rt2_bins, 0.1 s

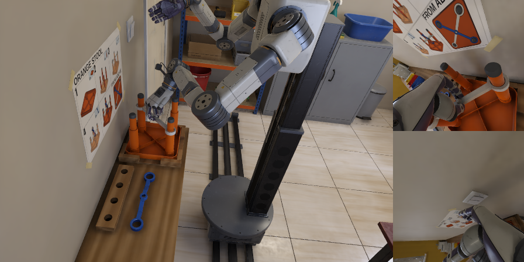R 507 -66 544, -3 99 14, 90 8 -43, 96, tips 15 -12 123, 21 106 124, 4 106 125, -13 107 122, -28 104 102. L 505 148 159, 1 -1 -100, -66 -75 0, 8, tips 14 -34 124, 21 -56 125, 9 -57 124, -10 -43 56, -22 -42 51. Base. Camera 347 1073 839, -2 -78 -62, -99 -5 10

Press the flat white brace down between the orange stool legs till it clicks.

0 128 128 128 128 128 128 0 128 128 128 128 128 128 128 128 128 128 128 128 128 128 128 128 127 128 128 128 128 255 128 128 128 128 128 128 128 128 128 128 128 128 128 128 128 128 128 128
